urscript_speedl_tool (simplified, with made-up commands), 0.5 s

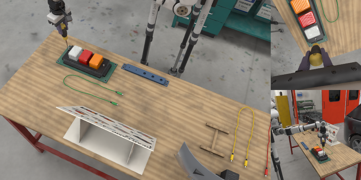R -301 879 869, 0 100 1, -53 1 -85, 31. Base. Camera 1106, 7 86 51, 100 -8 0

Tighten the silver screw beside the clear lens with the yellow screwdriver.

speedl(in_tool([0.000, -0.001, 0.012, 0.01, 0.00, 0.72]), a=5)
rq_move(205)
set_base([0.000, 0.000, 0.000])
